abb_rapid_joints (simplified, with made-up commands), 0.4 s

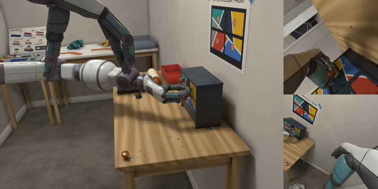R joints 148 57 -72 111 84 -97 52, 687 -249 414, 0 0 -100, 100 0 0, 119, tips 21 -14 152, 30 130 154, 6 130 155. L joints 105 52 -73 92 63 -6 -84, 997 217 152, 100 1 2, -1 99 17, 16, tips 22 -39 152, 34 -74 154, 8 -77 154. Torso joints 275. Base. Camera 749 -717 536, 7 92 -38, 99 -10 -7
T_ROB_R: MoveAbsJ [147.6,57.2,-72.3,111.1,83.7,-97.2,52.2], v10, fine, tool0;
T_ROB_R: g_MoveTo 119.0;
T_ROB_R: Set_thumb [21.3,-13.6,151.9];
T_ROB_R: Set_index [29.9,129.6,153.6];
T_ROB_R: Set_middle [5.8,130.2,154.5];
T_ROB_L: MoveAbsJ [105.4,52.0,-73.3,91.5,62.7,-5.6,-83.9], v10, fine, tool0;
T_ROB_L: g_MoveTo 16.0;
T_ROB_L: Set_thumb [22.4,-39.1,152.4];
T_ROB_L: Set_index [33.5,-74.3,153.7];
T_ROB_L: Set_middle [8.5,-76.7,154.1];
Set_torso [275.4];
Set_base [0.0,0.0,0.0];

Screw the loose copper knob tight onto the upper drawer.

T_ROB_R: MoveAbsJ [147.7,57.2,-72.3,111.0,83.7,-97.2,52.2], v10, fine, tool0;
T_ROB_R: Set_thumb [21.2,-13.5,151.9];
T_ROB_L: MoveAbsJ [119.1,49.9,-85.3,93.9,53.7,-31.0,-96.2], v150, fine, tool0;
T_ROB_L: g_MoveTo 1.0;
T_ROB_L: Set_thumb [23.4,-67.6,142.0];
T_ROB_L: Set_index [31.5,-62.2,149.6];
T_ROB_L: Set_middle [8.4,-61.6,148.0];
Set_base [0.0,-0.1,0.0];
